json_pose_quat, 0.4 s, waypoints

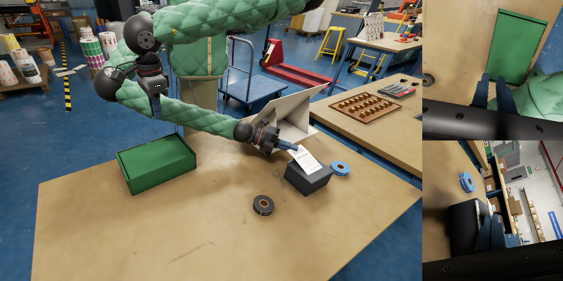R 765 315 105, 45 89 -12, 14 6 99, 0. L 778 -168 291, 0 0 -100, -90 -44 0, 14. Base. Camera 1326 -65 611, -78 9 -62, 10 99 1
{"right": {"position": [0.765, 0.315, 0.105], "rotation": [0.123, 0.207, 0.719, 0.652], "gripper": 0.000}, "left": {"position": [0.778, -0.168, 0.291], "rotation": [0.000, 0.850, -0.527, 0.001], "gripper": 0.014}, "base": [0.000, 0.000, 0.000]}

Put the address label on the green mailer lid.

{"right": {"position": [0.750, 0.215, 0.164], "rotation": [0.120, 0.205, 0.721, 0.651]}, "left": {"position": [0.776, -0.169, 0.293], "rotation": [-0.001, 0.850, -0.527, 0.001]}, "base": [0.000, 0.000, -0.001]}
